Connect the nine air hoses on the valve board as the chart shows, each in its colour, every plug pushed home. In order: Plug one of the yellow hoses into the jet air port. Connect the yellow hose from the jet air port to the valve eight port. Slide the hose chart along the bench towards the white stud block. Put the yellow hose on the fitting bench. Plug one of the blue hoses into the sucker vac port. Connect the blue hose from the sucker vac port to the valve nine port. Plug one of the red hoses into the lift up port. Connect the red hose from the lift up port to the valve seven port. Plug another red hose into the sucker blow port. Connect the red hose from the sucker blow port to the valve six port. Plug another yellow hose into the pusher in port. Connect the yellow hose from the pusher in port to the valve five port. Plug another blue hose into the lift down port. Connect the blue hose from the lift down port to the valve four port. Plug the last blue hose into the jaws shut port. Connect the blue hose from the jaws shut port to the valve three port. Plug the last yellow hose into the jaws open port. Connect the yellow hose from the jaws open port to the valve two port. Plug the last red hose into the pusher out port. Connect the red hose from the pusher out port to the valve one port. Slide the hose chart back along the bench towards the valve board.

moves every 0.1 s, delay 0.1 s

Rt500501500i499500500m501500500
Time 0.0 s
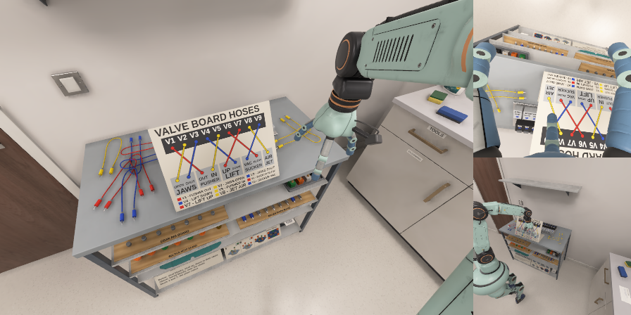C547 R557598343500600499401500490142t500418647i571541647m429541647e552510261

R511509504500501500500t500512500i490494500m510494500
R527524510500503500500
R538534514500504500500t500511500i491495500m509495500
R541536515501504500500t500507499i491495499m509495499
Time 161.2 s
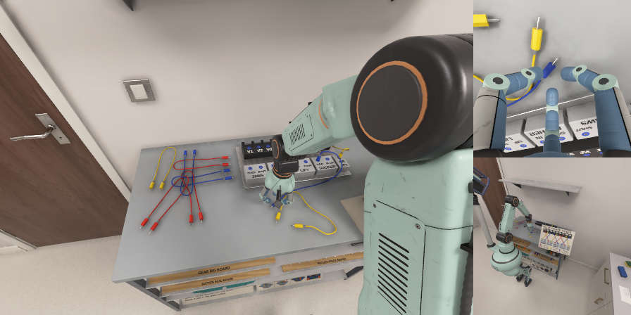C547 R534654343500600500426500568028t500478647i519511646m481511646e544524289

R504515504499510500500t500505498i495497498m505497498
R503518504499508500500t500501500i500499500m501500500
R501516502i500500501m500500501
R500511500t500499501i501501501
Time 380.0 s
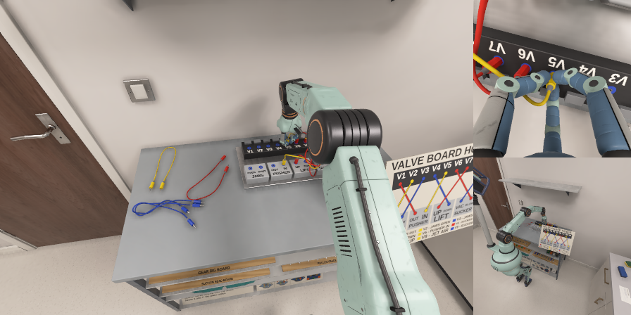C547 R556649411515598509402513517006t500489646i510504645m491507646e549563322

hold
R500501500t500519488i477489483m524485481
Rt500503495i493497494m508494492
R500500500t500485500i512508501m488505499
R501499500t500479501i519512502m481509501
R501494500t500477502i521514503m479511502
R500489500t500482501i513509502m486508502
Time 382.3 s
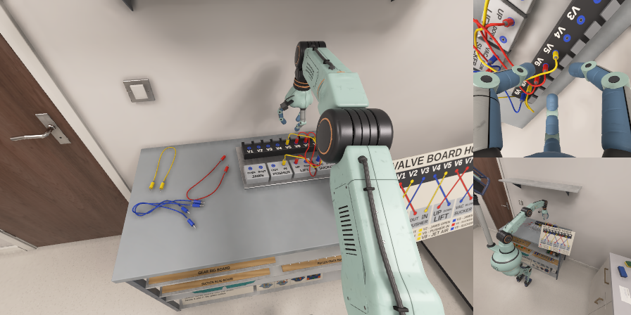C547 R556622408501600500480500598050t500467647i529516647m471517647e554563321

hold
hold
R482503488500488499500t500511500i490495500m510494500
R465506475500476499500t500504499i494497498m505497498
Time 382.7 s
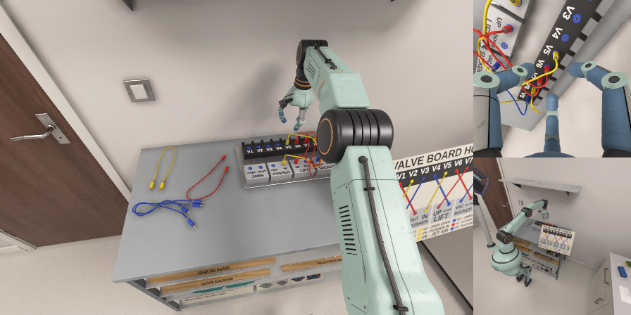C547 R556622408500600500485500599050t500467647i529516647m471517647e554563322

R457506468500468500500t500503500i496498500m503498500
R458507469500465500500t500505500i496497500m504498500
R459507471499465500500t500504501i497498501m502499501
R459507471499465500500t500504500m503498500
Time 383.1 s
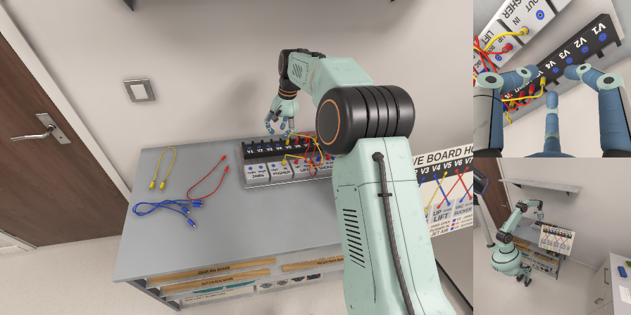C547 R540625397500600500445500584038t500473646i523513646m477514646e546545312

R459507472499465500500t500504499i495497498m505497498
R459507471500465500500t500510496i488493494m512493495
R459507471500465500500t500503499i497498499m503498499
R459507471499464500500t500505498i493496497m506496497
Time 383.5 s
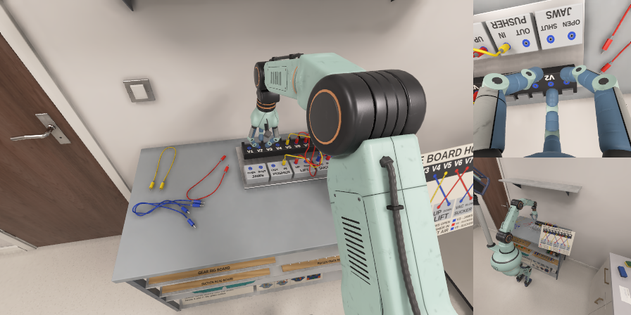C547 R522628384501600500410501545023t500480646i516509645m483510645e539537304

R459508472499464500500t500495502i507504503m495503503
R460507472500465500500t500496502
R460507471500465500500
R460507471499465500500
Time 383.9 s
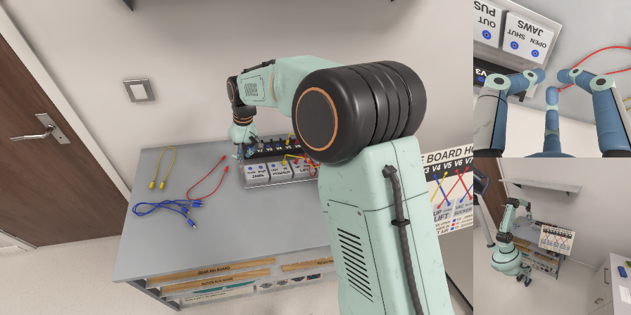C547 R504631372501600500400501492022t500480646i516509645m484509645e532533297

R460508472499465500500
R460509472500465501500
R461512472500465501500
R463515474499465500500
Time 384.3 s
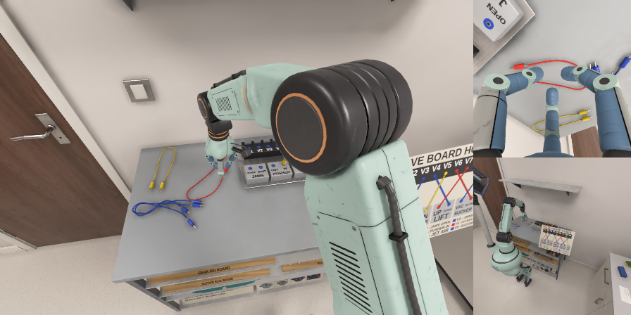C547 R487635359501600500418501442027t500478647i519511646m482511646e525531293

R465522476499465500500
R466528477500464501500
R471533479500465501500
R476534482500467501500
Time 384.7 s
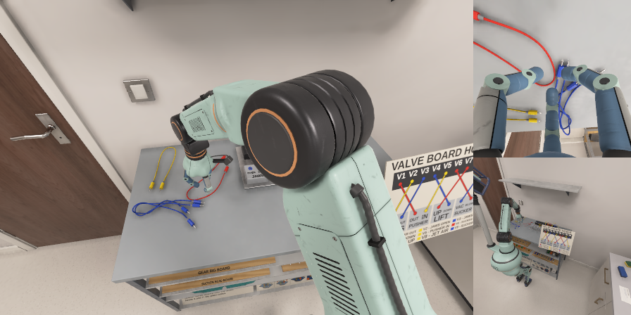C547 R471644349501600500459500409028t500478647i519511646m482511646e517534292

R486522490500480501500
R495508497500493501500
hold
hold
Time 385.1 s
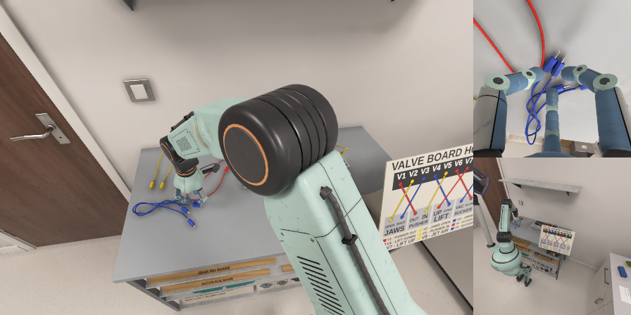C547 R465653344500600500490500401028t500478647i519511646m482511646e512538293

R488503502489502500500
R476507504477503500500
R474510506470501503500
R479509505470499506500
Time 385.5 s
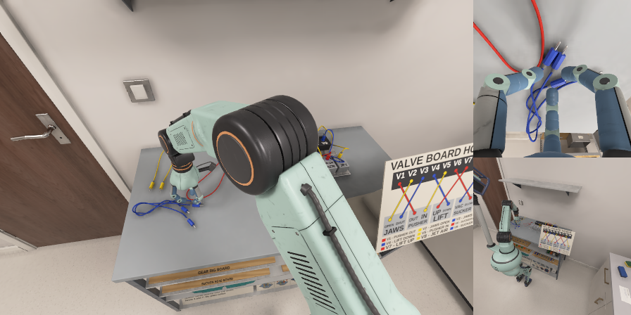C547 R459654344500599484487484402028t500478647i519511646m482511646e508547299

R489504502481499505500
hold
R500499499498500501500
R500501500
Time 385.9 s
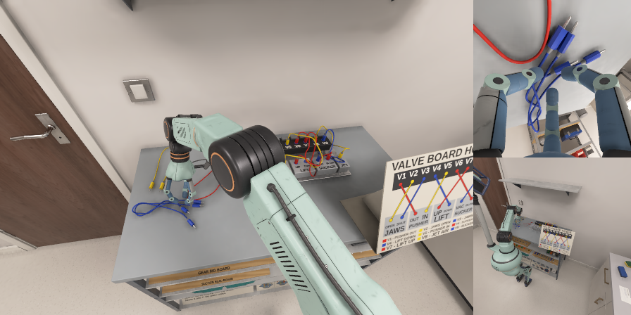C547 R454656345495590457490457410028t500478647i519511646m482511646e504564307

hold
hold
R500504500
R500508500
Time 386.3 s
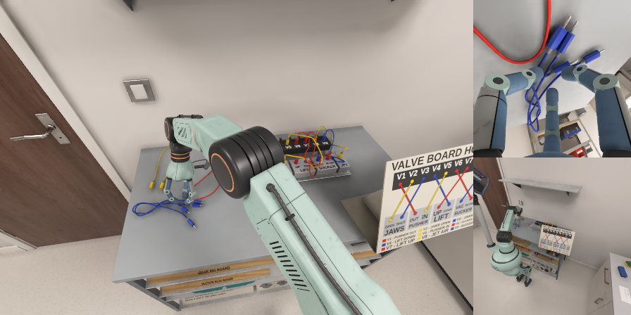C547 R454656345495590456490456411028t500478647i519511646m482511646e504565308

R500508500
R500505501
R502502505
R504500509
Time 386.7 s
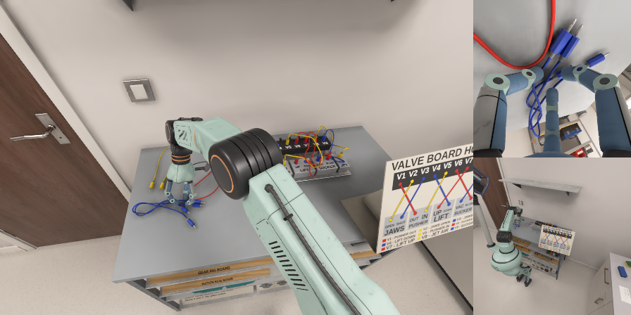C547 R454659345495590456490456411028t500478647i519511646m482511646e504567309

R505500511
R505500511
R504500511
R504500510
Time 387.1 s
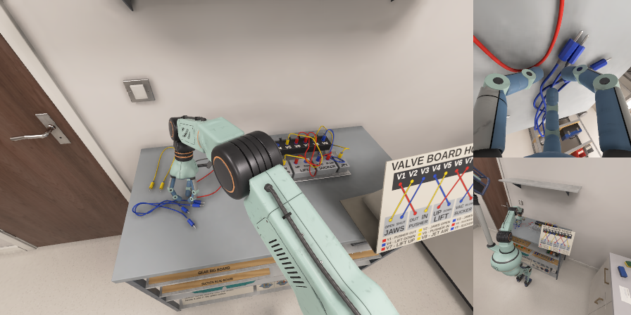C547 R456659349495590456490456411028t500478647i519511646m482511646e505570310

R501495504
R498488497
R498479495
R500475497
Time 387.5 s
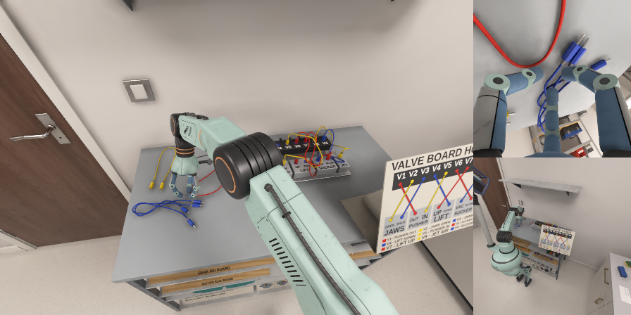C547 R456657351495590456490456411028t500478647i519511646m482511646e505570311

R500483499
R500494500
hold
hold
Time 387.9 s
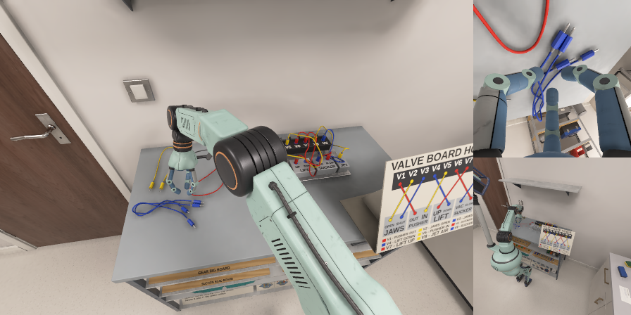C547 R456650350495590456490456411028t500478647i519511646m482511646e506566309

R509503493511502497500
R517506485522503494500
R521504480529500495500
R519504483531497498500
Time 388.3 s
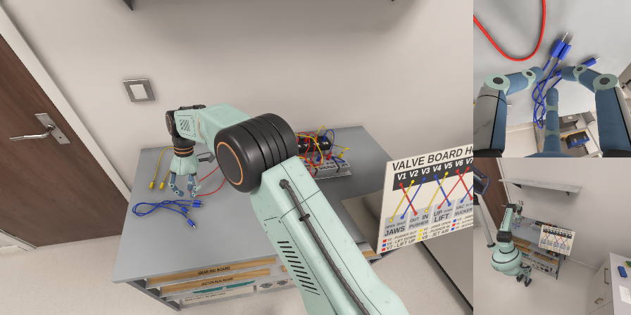C547 R460652347498596471486471405028t500478647i519511646m482511646e508553303

R511502490520497500500
R503501496507498500500
hold
R499500500500500500500
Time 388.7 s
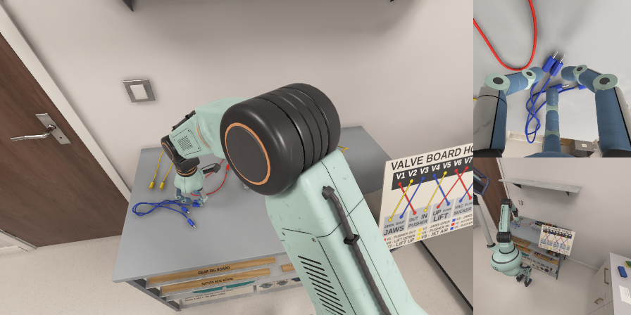C547 R465653344500600500489500401028t500478647i519511646m482511646e512538293

hold
R500500500501498500500
R501502504503490498500
R501503507505480497500
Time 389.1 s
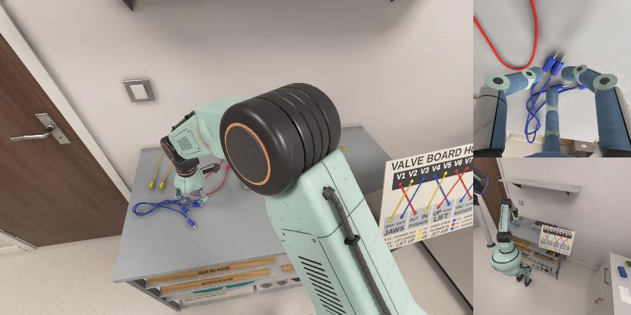C547 R465653344500600501490500400028t500478647i519511646m482511646e512537292

R501503506507474496500
R501502503508472496500
R501501502508470496500
R501502502507470495500
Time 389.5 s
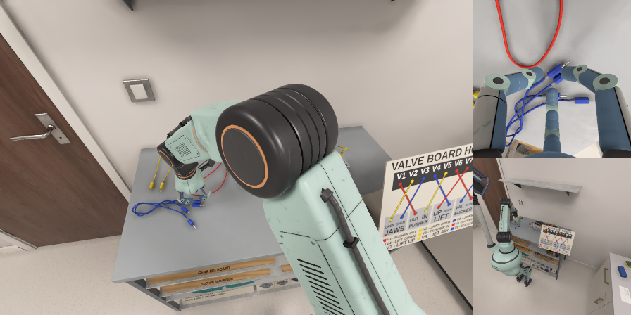C547 R465654346503599510526509404028t500478647i519511646m482511646e511537291

R500502502507470494500
R500501502507471494500
R501501502507471495500
R501501502506473495500
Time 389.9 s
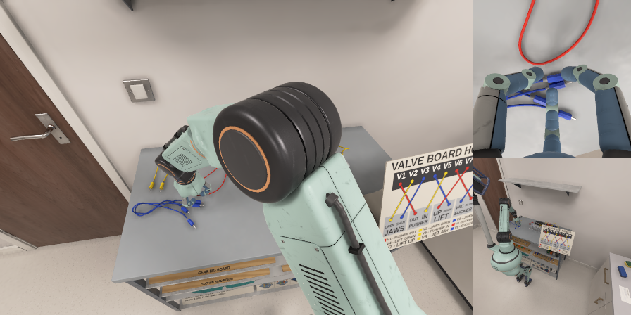C547 R466655348504598522566514426028t500478647i519511646m482511646e511535289

R501501501503483497500
R500501500501494499500
hold
hold
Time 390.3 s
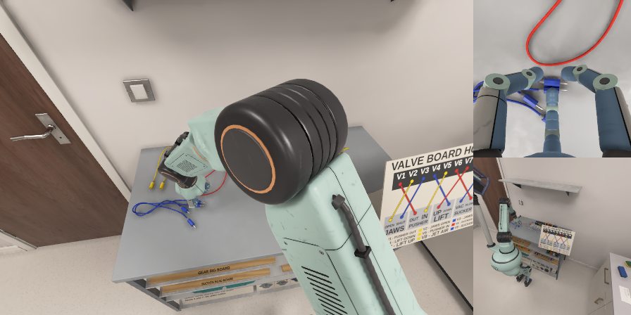C547 R466655348501596527584514447028t500478647i519511646m482511646e511534288

R500504500
R500508501
R500508501
R500505500
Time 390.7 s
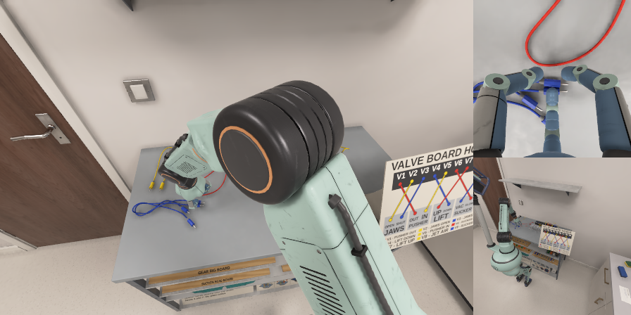C547 R466657348501596527584514447028t500478647i519511646m482511646e510535289

R500503498
R500504496
R500506496m498501501
R500508495
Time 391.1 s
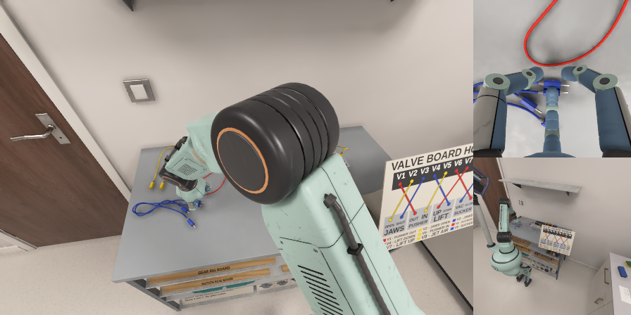C547 R466658348501596528583514447026t500478647i519511646m483510645e510536289

R500507493m495503503
R500505491m491505504
R499504491m488507506
R499503492m486508507
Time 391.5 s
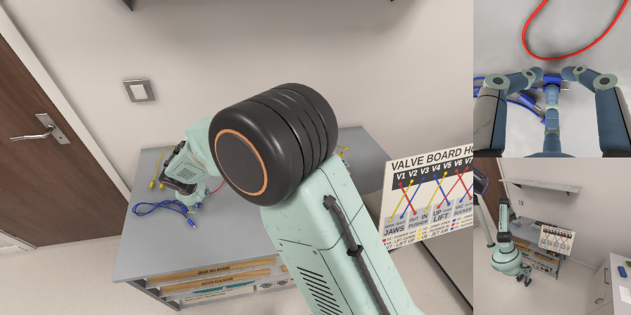C547 R465659345501596528584514447022t500478647i519511646m489506642e509535288

R500498498m484509507
R501492504m482510507
R501483505m483509506
R501477502
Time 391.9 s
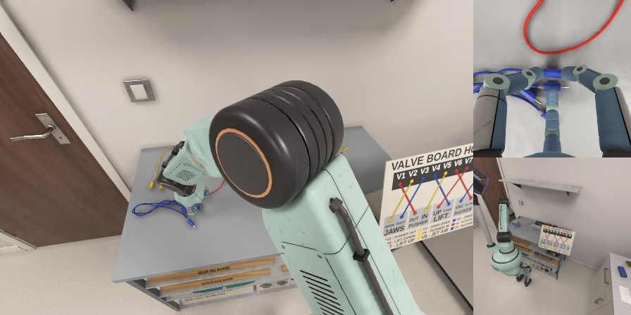C547 R465657344501596528584514447028t500478647i519511646m481511647e510534287

R500482500m502499499
Rm508495497
Rm509495497
Rm506496498
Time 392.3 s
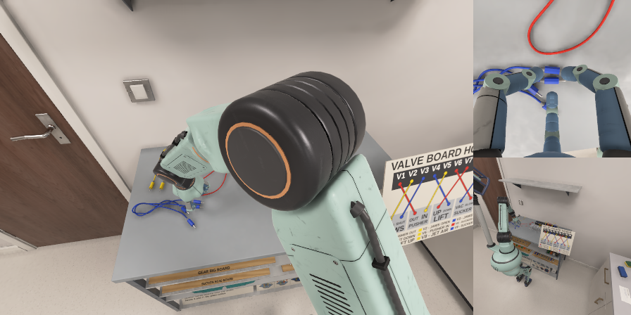C547 R465651344501596528583514447033t500478647i519511646m475515649e512531285

hold
R500500500500502500500
R500502500498512502500
R500503500495522505500
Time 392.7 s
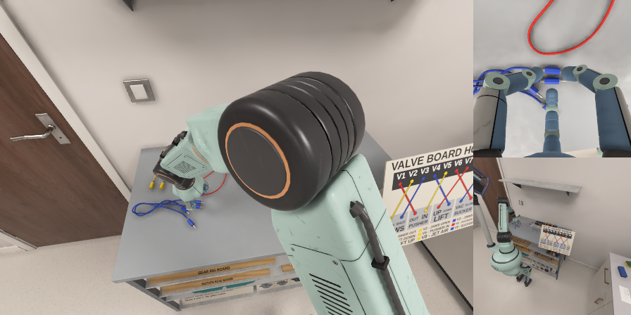C547 R465651344502596527583514446029t500478647i519511646m480511647e512531285

R500503501494528506500
R500502501494530505500
R499502500493531505500
R499501500493530505500
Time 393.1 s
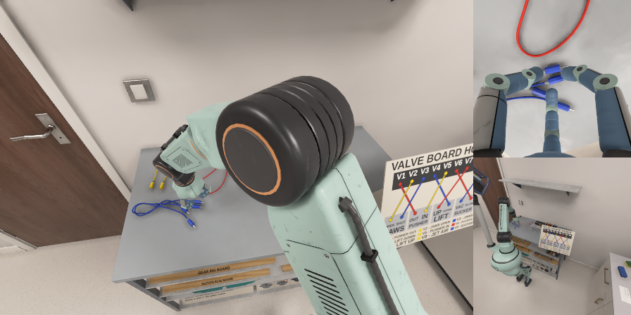C547 R466652344504598519555514418028t500478647i519511646m480511647e512533287

R500502501493530505500
R501502501493530505500
R500501501492530504500
R500501500492528504500
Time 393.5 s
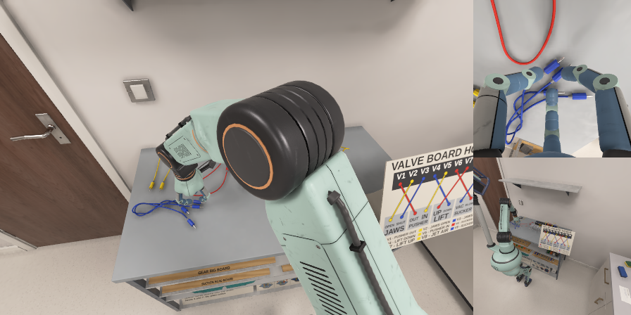C547 R465653344502600508512507401028t500478647i519511646m480511647e512536290

R501501500495517502500
R500500500499506501500
R500500500
hold
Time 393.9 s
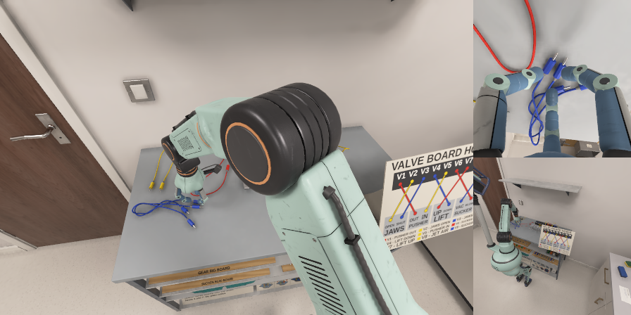C547 R465653344500600500484500401028t500478647i519511646m480511647e512537292

R500501501t500497500i502501500m498502500
R500505503
R501509505
R501511506499500500500
